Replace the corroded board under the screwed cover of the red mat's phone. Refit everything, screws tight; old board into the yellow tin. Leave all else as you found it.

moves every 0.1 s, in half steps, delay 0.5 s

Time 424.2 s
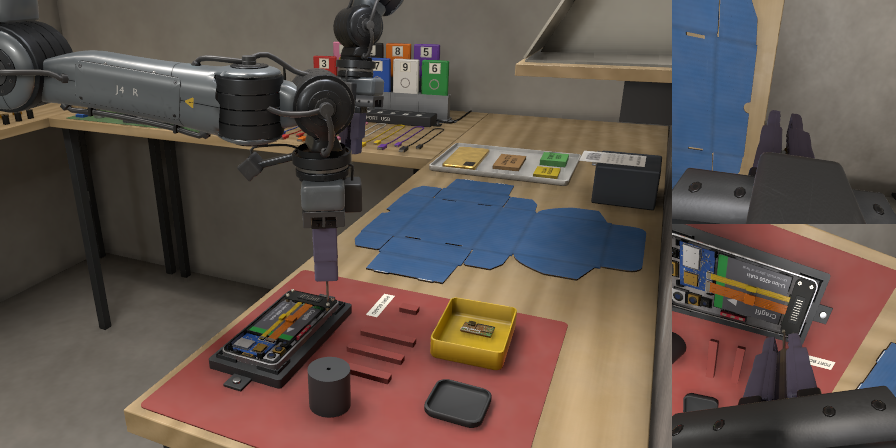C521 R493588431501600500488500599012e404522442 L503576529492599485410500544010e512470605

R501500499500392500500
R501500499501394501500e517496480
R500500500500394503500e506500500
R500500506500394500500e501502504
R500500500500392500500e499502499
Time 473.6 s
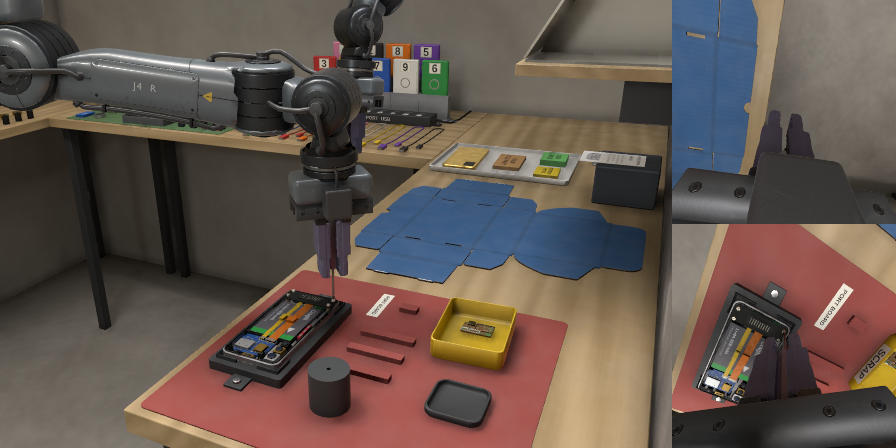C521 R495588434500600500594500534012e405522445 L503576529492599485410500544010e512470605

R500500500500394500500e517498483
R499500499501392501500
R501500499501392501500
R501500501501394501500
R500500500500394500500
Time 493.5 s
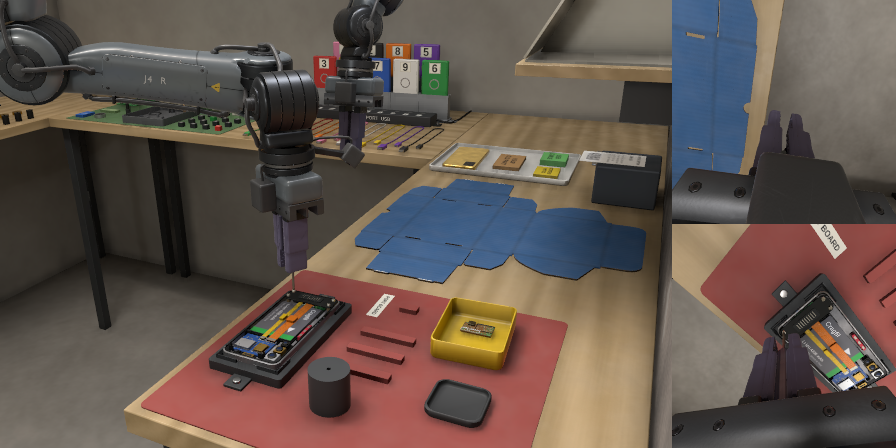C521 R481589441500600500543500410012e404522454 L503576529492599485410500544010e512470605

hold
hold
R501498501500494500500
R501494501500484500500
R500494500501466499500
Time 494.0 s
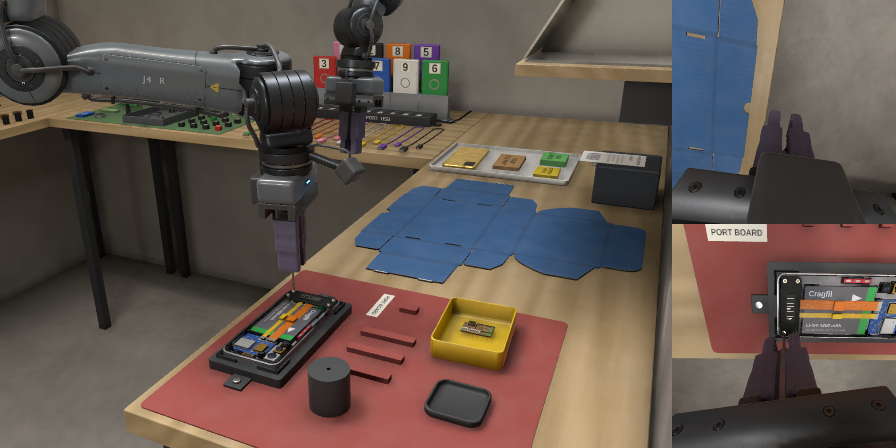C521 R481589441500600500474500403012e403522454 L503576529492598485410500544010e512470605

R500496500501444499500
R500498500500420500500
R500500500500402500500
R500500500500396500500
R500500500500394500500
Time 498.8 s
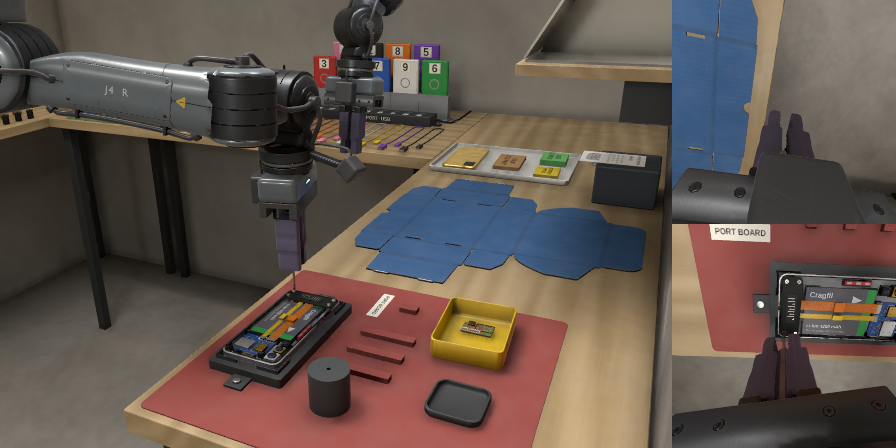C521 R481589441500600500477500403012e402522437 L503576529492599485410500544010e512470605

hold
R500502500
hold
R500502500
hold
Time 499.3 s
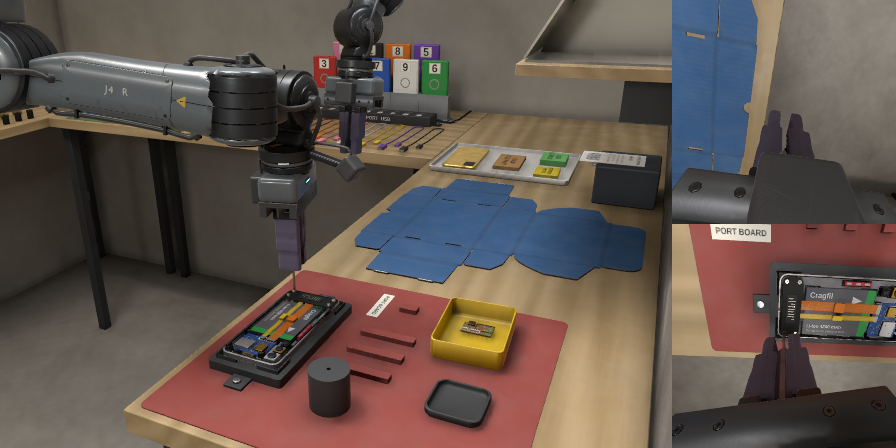C521 R481589441500600500477500403012e402522436 L503576529492599485410500544010e512470605

hold
R500502500500526500500
R501502501500554500500
R501504501500580500500
R500504500500600500500
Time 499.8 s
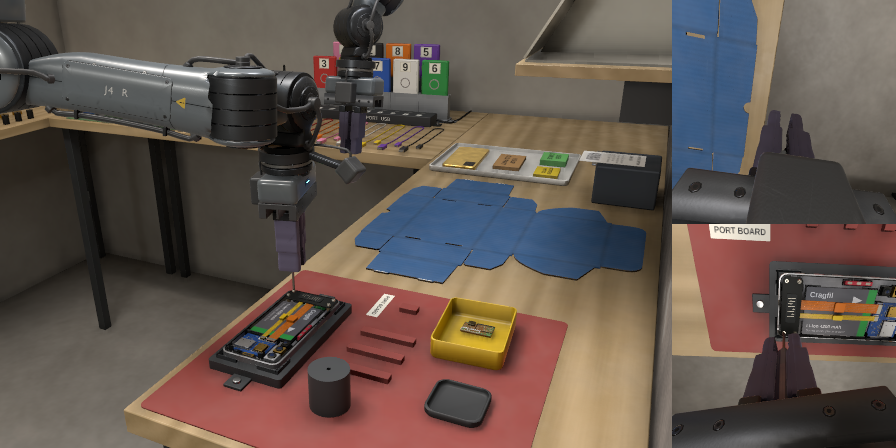C521 R481589441500600500477500403012e402522436 L503576529492599485410500544010e512470605

R500504500500608497500
R500504500500610497500
R501504499500610500500
R501504499500612500500
R501502499501612499500
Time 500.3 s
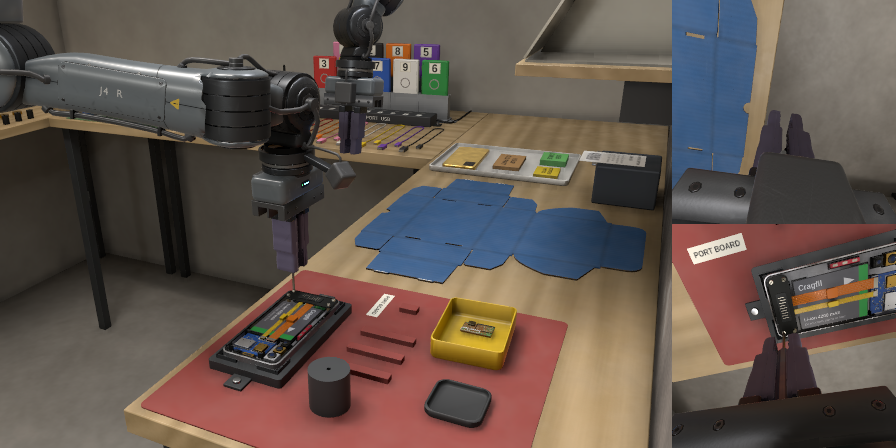C521 R481589441500600500443500418012e400522439 L503576529492598485410500544010e512470605

R500502500501610499500
R501504501500610500500
R500504500500610500500
R500502500499610499500
R500502500499610499500
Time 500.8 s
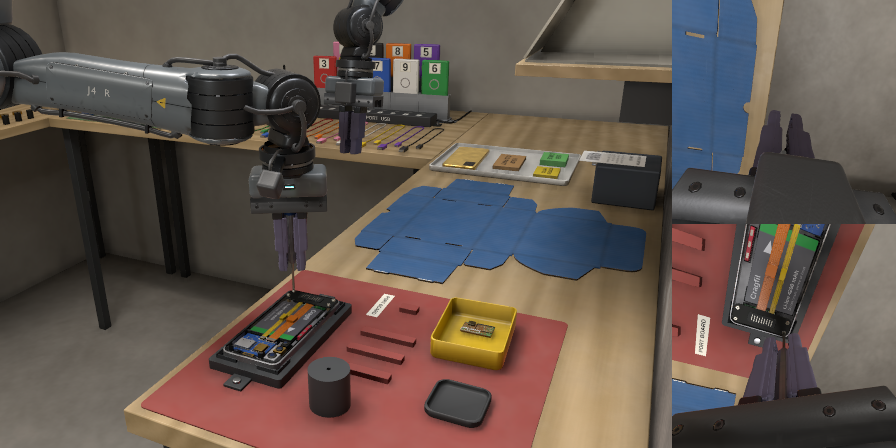C521 R481589441500600499400500507012e394523443 L503576529492599485410500544010e512470605

R500502500501610499500
R500502500501610499500
R501502501500610500500
R501502501500610500500
R500502500500610500500
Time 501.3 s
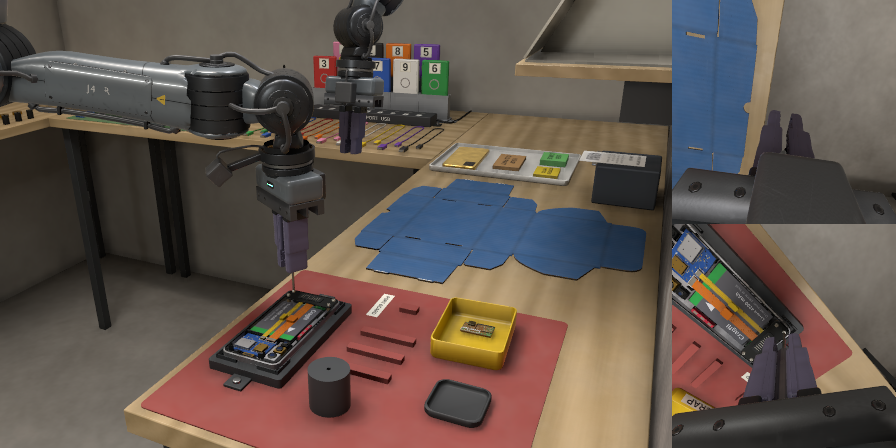C521 R481589441500600500448500585012e392523445 L503576529492599485410500544010e512470605

R500502500500610500500
R501502501499610499500e524500518
R501502501499610499500
R501502501500610500500
R500502500501610499500
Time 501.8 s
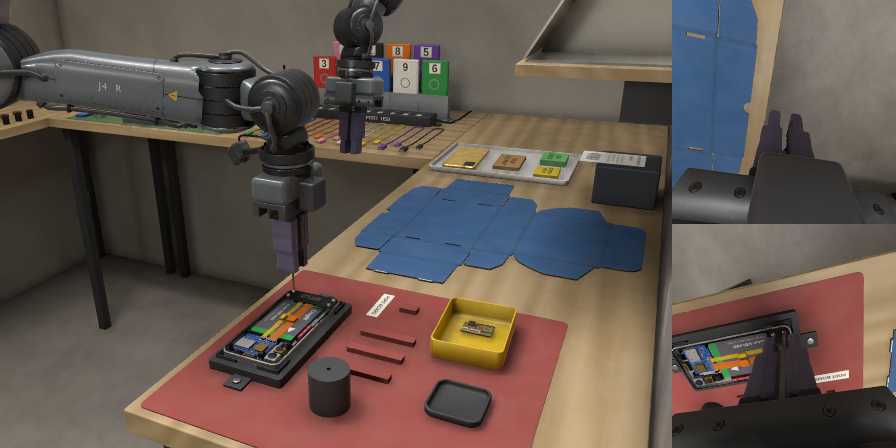C521 R481589441500600500557500582012e393523447 L503576529492599485410500544010e512470605

R500502500500610497500
R501502501499610499500e518498524
R501502501500610500500e507500507
R500502500500608500500e501500507
R500502500499610499500e500500508
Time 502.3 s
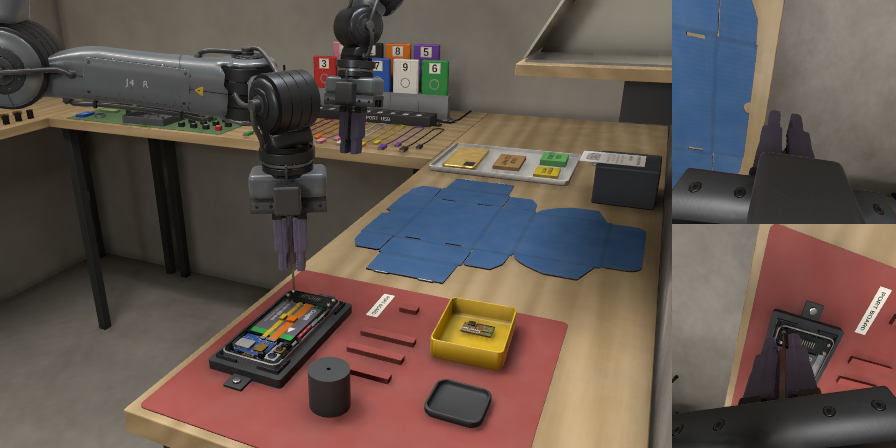C521 R481589441499600500600501492012e400522450 L503576529492599485410500544010e512470605

R500502500499606499500e500500506
R500502500500588500500e497500503
R500502500500566500500e496500501
R500502500500536500500
hold
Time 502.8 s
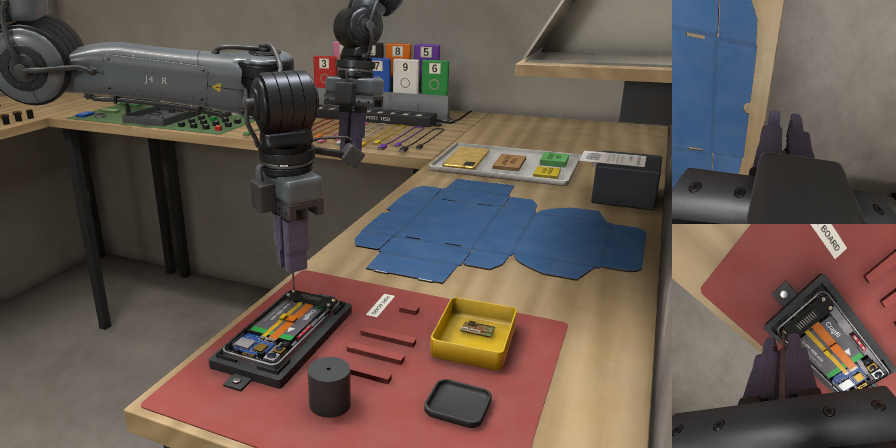C521 R481589441500600500543500410012e404522454 L503576529492599485410500544010e512470605

R500502500500502500500
hold
R500502500500498500500
R500498500500492500500
R500494500499482499500
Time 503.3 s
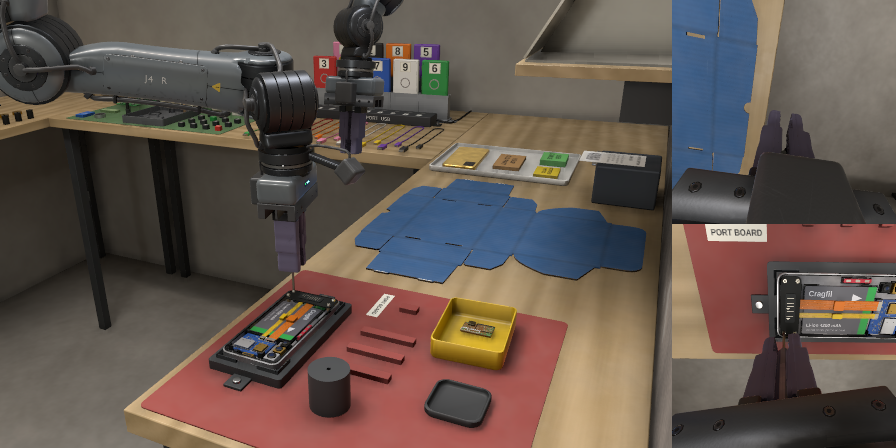C521 R481589441500600500473500404012e404522454 L503576529492599485410500544010e512470605

R501494501500464500500
R500496500500446500500
R501496499500422500500
R500500500500402500500
R500500500501394499500
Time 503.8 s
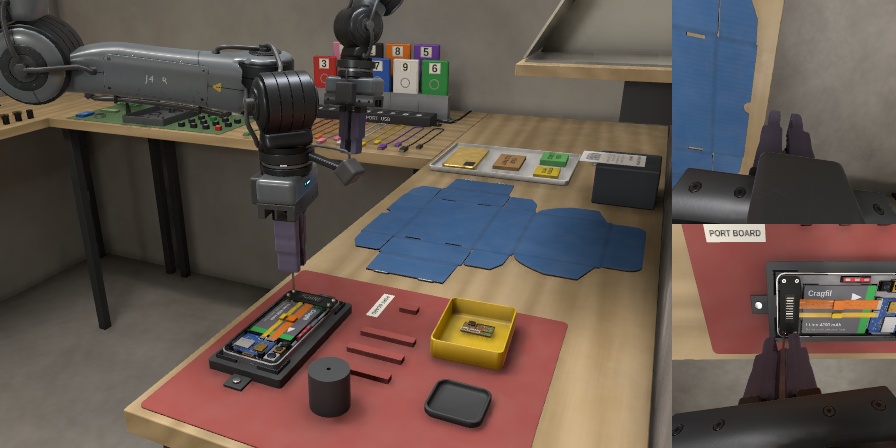C521 R481589441500600500474500404012e404522454 L503576529492599485410500544010e512470605

R500500500503392500500
R500500500500394500500
R500500500500394500500
R499500501500394500500
R500500500500394500500
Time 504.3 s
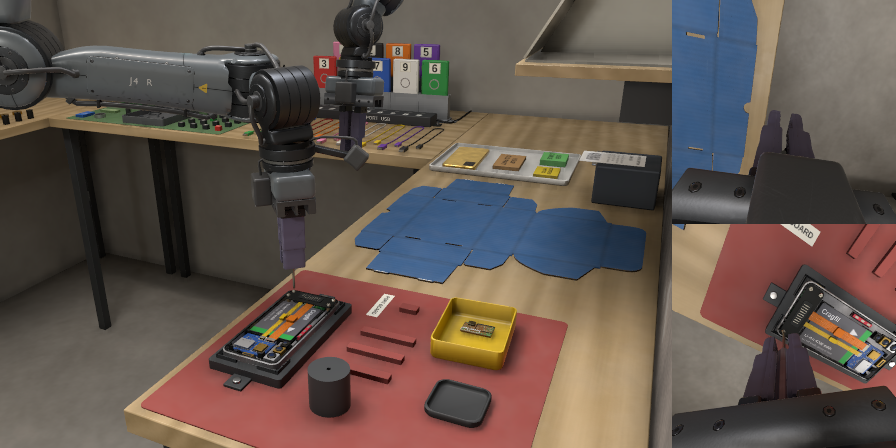C521 R481588441500600499525499403012e399523448 L503576529492598485410500544010e512470605

R501500499500392500500
R500500500501392501500
R499500501501394501500
R501500501501394499500
R501500501500392500500
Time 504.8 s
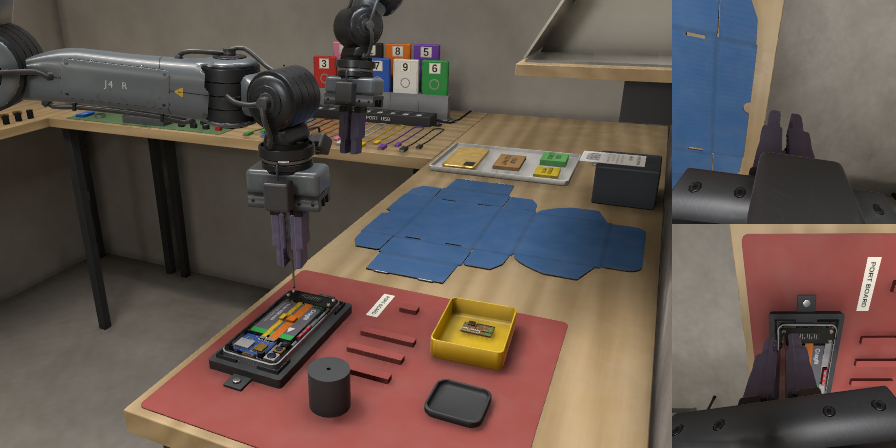C521 R481588441500600500598500482012e393523446 L503576529492599485410500544010e512470605

R500500500500394500500
R499500499501394501500
R499500501501392501500
R501498501500392500500
R500500500500392500500
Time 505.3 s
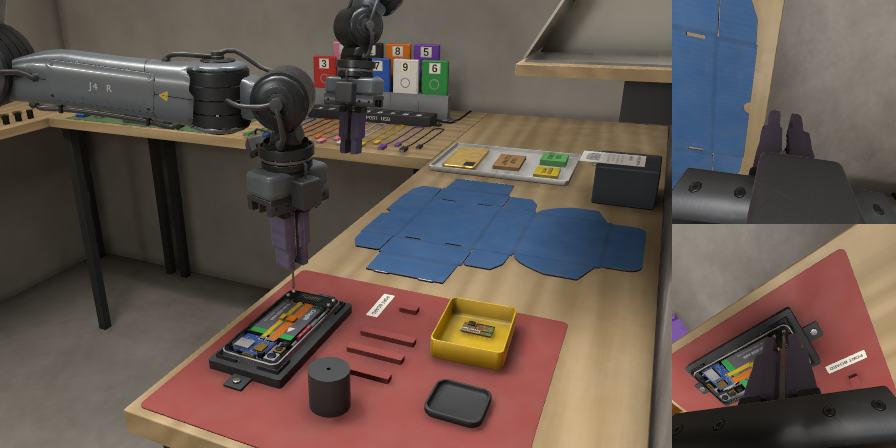C521 R481588441500600500565500576012e391523445 L503576529492599485410500544010e512470605

R499500499500394500500
R500500500500394500500e525500486
R500500500500392500500
R501500499501394501500
R499500501501394501500
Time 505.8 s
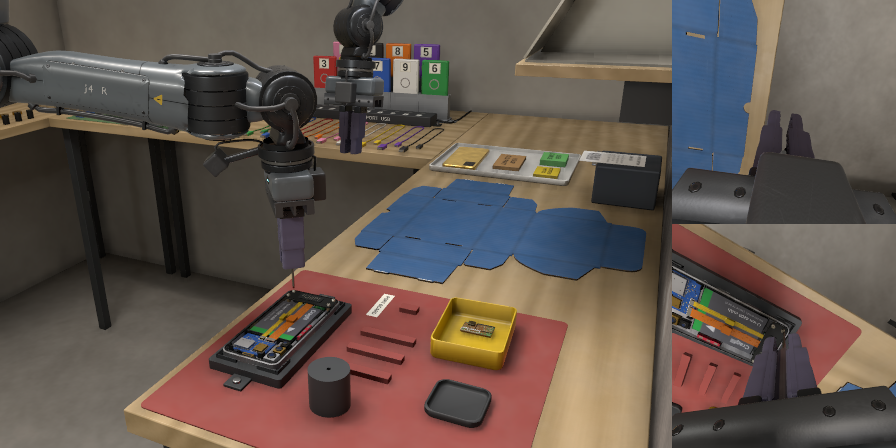C521 R481588441500600500478500597012e393523444 L503576529492599485410500544010e512470605

R501498501500392500500e520498486
R500500500500392500500e508500491
R499502501500394500500e506500494
R499500499500394500500e503500497
R500500497500396500500e500500500
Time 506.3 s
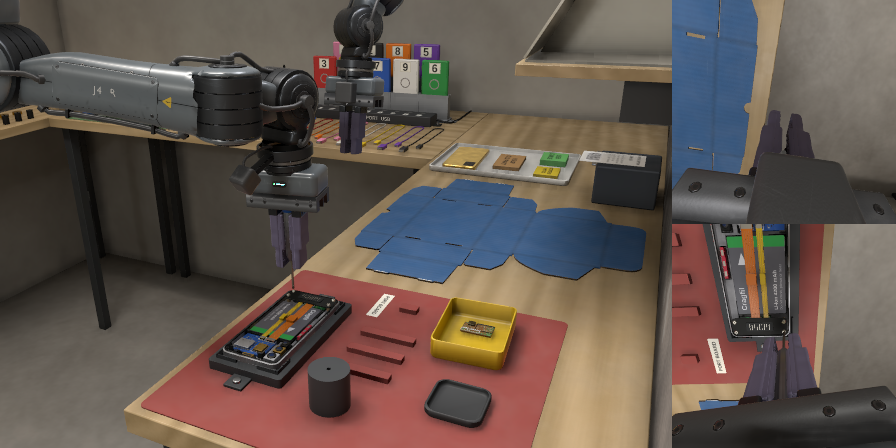C521 R481588441500600500405501530012e399523440 L503576529492598485410500544010e512470605

R500500500500412500500e499500501
R499500501500436500500e497500503
R500500500500466500500
R500500500500488500500
hold
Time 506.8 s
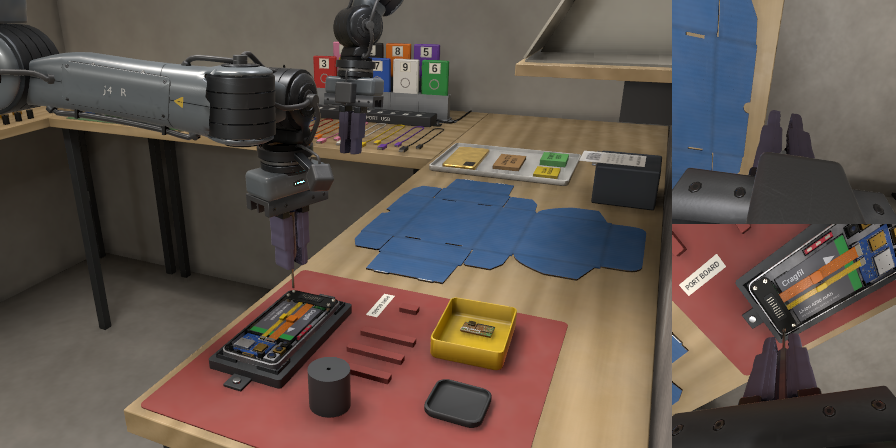C521 R481588441500600500433500426012e402522438 L503576529492599485410500544010e512470605

hold
hold
hold
hold
R503500500
